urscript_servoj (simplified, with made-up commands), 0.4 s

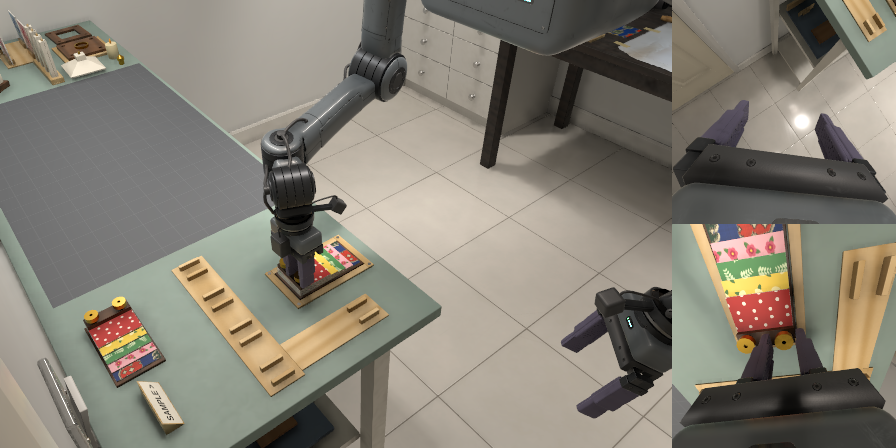R joints -8 8 -13 95 -53 -82 64, 327 -152 50, 0 0 -100, -6 100 0, 33. L joints -43 100 -39 129 17 -15 -132, 199 347 173, 36 -32 -88, -69 -73 -1, 94. Torso joints 638. Base. Camera 730 524 830, -45 -62 -64, -80 60 -2
right: servoj([-0.1350, 0.1423, -0.2308, 1.6523, -0.9303, -1.4368, 1.1192])
right: rq_move(164)
left: servoj([-0.7521, 1.7391, -0.6818, 2.2492, 0.2927, -0.2548, -2.2952])
left: rq_move(0)
set_torso([0.638])
set_base([0.000, 0.000, 0.0000])

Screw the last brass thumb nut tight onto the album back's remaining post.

right: servoj([-0.0003, 0.2567, -0.3747, 1.5880, -1.2672, -1.3204, 0.7507])
left: servoj([-0.7519, 1.7403, -0.6822, 2.2499, 0.2931, -0.2550, -2.2946])
set_base([0.000, 0.000, -0.0001])
